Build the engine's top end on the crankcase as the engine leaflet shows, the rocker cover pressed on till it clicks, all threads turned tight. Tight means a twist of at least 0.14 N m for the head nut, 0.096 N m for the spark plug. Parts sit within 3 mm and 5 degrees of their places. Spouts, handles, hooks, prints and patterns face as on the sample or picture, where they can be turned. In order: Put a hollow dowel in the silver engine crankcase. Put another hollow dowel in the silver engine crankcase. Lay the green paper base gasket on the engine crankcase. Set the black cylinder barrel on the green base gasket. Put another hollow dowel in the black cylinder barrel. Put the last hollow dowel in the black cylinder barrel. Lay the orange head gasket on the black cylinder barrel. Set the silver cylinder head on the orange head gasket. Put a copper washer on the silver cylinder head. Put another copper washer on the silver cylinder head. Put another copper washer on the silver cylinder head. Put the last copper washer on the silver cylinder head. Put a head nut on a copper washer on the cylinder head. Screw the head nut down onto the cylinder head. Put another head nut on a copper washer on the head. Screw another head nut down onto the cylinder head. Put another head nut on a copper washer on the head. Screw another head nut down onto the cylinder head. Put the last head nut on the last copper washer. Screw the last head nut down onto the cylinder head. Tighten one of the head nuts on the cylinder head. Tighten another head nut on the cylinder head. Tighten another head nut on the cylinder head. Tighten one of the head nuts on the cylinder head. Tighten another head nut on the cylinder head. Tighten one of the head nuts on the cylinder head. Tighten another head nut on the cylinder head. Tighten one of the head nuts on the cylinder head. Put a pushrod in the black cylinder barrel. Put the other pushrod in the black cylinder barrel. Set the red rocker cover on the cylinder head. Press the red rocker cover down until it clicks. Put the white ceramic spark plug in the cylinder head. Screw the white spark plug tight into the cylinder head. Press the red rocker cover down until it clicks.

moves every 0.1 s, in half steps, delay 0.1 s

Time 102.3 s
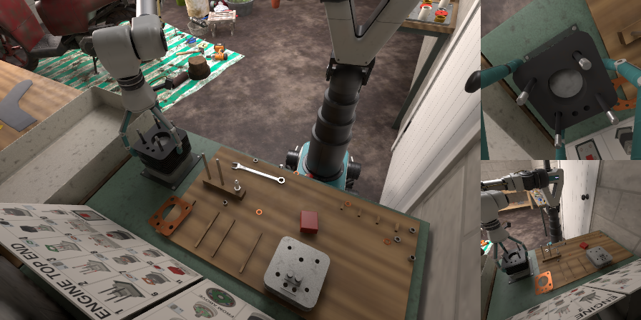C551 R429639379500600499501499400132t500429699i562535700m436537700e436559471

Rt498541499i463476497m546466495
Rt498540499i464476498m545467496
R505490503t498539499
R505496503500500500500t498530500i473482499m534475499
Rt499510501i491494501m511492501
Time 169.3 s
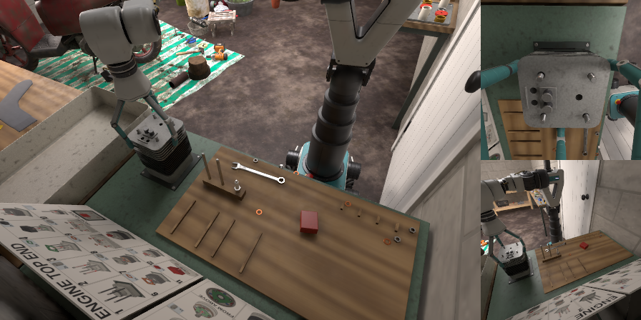C551 R429629378501600500585499552131t500430699i564540700m440535700e436560470

Rt500491500i507502500m492505500
Ri505501500m494503499
R504498502i501500500m497501499
hold
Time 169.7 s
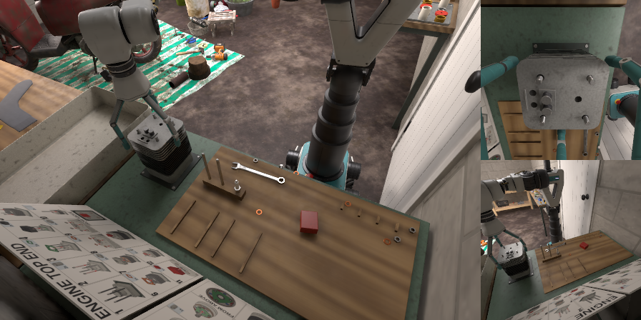C551 R429629378501600500586499551150t500419699i572542700m431541700e436560470

hold
R504492502m499500500
R504480502
R504462502499500502500
R504440502
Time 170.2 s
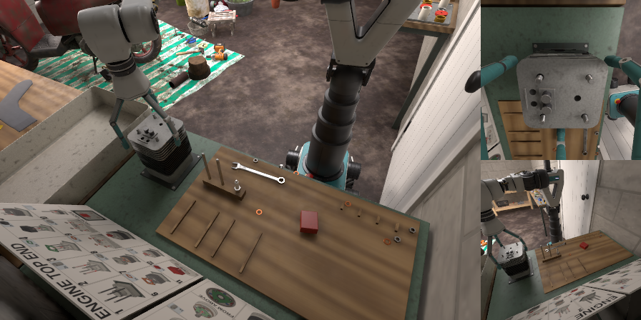C551 R429628378501600500586499551151t500419699i571541700m429541700e436560470

R504434500
R504440500
R502458501
R502474501
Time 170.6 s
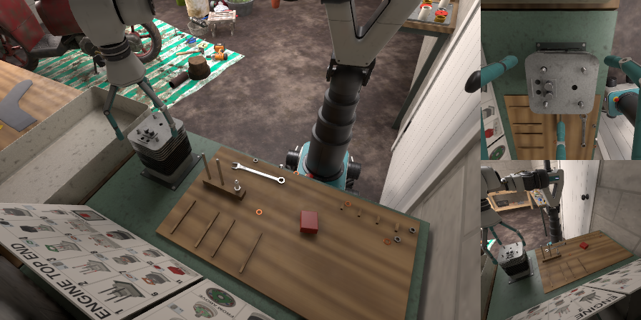C551 R429619378500600500586500551151t500419699i571541700m429541700e436559469

hold
hold
hold
hold
R507480499499502502500
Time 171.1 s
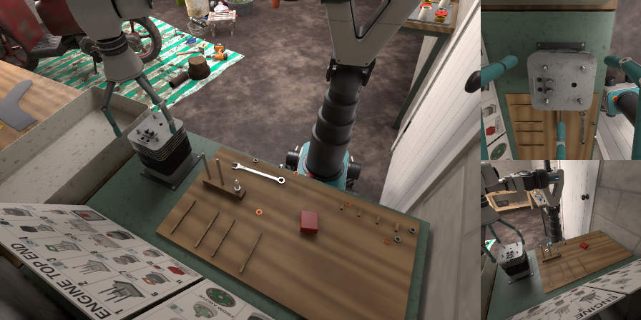C551 R429617378501600500586500551151t500419699i571541700m429541700e436559469

R514466494499504502500t500503500i499499500m502499500
R544466476500512500500t500509500i494496500m507496500
R576482454500520500500t500513500i491494500m510494500
R604502435500526500500t500513500i490494500m510494500e490504434
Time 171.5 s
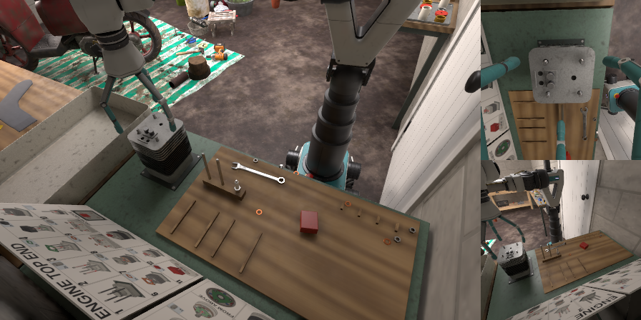C551 R432613376500600500588500548140t500425699i567539700m434538699e435559467

R617516428500530500500t500513500i490495500m510494500
R622526426500532500500t500513500i490495500m511494500
R621534428500534500500t500513500i490494500m511494500
R621546428500534500500t500512500i490494500m511494500
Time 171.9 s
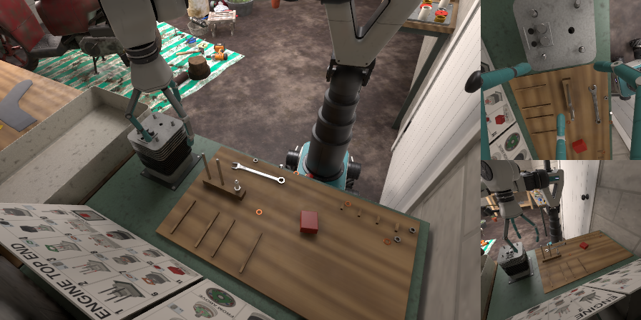C551 R450616364500600500594500533108t500443699i554532700m447530699e434560455

R616556430500536500500t500512500i490494500m511494500
R611566434500536500500t500512492i490494500m510494500
R606574436498536499500t500512482i490494497m510494491
R602584438498534499500t500512471i490494487m510494481
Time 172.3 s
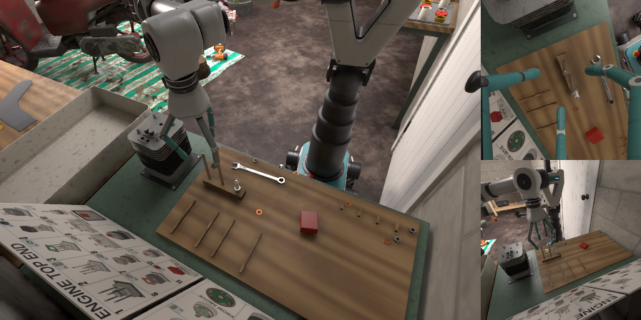C551 R468626353499600501599501513077t500459694i541524700m461523699e435564438

R599590441498534499500t500511477i490494478m510494472e523542417
R596594442498534499500t500511487i490494472m509495477
R595594444498532499500t500511497i491495481m509495487
R594594445498532499500t500506499i491495490m509495496
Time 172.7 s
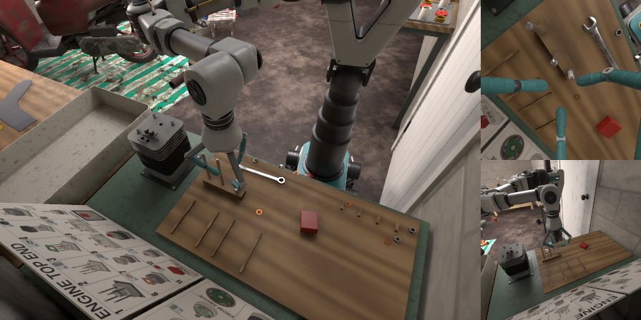C551 R484640342500600500600500494043t500475668i526515672m475514669e438571424

R589590447498530499500t500505500i492496498m505497500
R574576458498526499500i495497500m504497500
R555556468498520499500t500500501i500499500m500499500
R534532482t500505497i494496497m507496497
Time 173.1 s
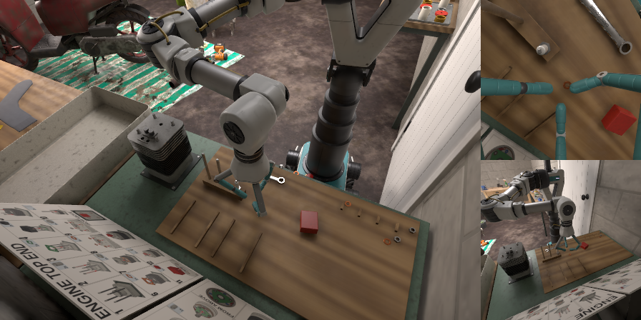C551 R497655334500600500598500478027t500481667i517510668m482510668e445580410

Rt500501500i498499500m502500500
Rt500505497i494497497m506497497
Rt500498502i501501502m498501502
Rt500498501m498501501
Ri503502502
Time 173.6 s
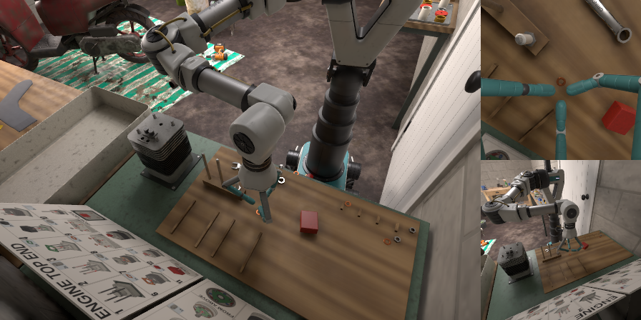C551 R500658332500600500597500475018t500485666i513508666m487507666e447583407

hold
hold
R500498500
hold
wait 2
